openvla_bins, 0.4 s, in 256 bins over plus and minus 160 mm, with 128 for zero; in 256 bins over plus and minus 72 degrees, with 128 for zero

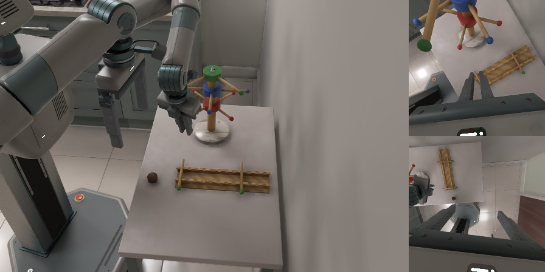R -170 -32 902, 0 72 69, -30 66 -69, 128. L -62 -21 1317, 11 55 83, 89 32 -33, 16. Base. Camera 1082, 0 -72 -69

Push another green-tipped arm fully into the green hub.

128 128 128 128 128 128 255 117 197 151 128 111 112 32 128 128 128
